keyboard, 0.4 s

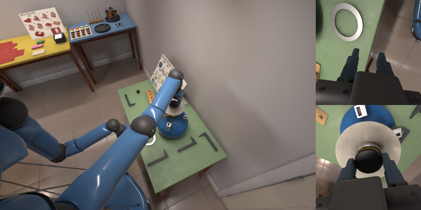R 70 728 549, 0 100 0, 89 0 -46, 55. L -225 937 427, 26 96 13, -86 29 -43, 38. Base. Camera 1046, -3 80 59, 100 4 0

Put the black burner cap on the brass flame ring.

R> f8 x8
